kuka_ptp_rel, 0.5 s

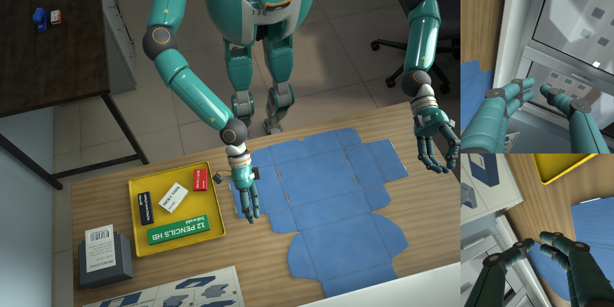R joints 80 43 -85 61 46 -35 -99, 741 -225 860, 74 1 -68, -65 29 -70, 8, tips 0 -13 146, 12 12 146, -12 12 146. L joints 62 47 -54 69 -21 -24 -67, 775 250 995, 99 -13 -11, 14 32 94, 8, tips 0 13 146, 12 -12 147, -12 -12 147. Torso joints 481. Base. Camera 1038 -294 1774, -48 5 -88, 22 97 -6

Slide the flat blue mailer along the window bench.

R: GRIP(7.9)
L: PTP_REL {A1 8.84, A2 -1.83, A3 -19.30, A4 -1.11, A5 40.86, A6 -10.53, A7 -17.84}
